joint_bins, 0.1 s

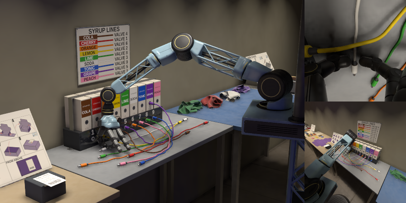R joints 13 69 38 71 -34 52 -133, 869 147 9, -4 15 -99, -93 35 9, 15, tips 0 -20 158, 30 125 157, 0 18 160, -30 123 159. Torso joints 583. Base. Camera -77 2043 781, 34 -91 -24, -94 -35 0

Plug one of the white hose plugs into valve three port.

128 129 129 127 127 129 125 26 128 128 128 128 128 128 128 128 128 128 128 128 128 128 128 128
